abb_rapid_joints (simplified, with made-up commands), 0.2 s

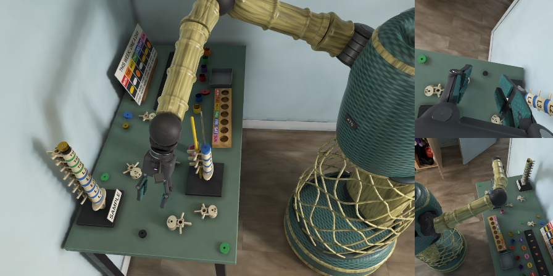R joints 115 22 62 91 -81 -51 5, 875 45 244, 36 23 -90, 83 -51 20, 58. Torso joints 567. Base. Camera 800 554 1063, -13 -63 -77, -96 28 -7
MoveAbsJ [115.0,22.3,61.9,90.7,-80.5,-50.9,5.3], v10, fine, tool0;
g_MoveTo 58.5;
Set_torso [567.2];
Set_base [0.0,0.0,0.0];

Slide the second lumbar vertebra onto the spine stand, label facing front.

MoveAbsJ [111.9,25.4,65.4,90.0,-76.7,-50.6,-8.2], v80, fine, tool0;
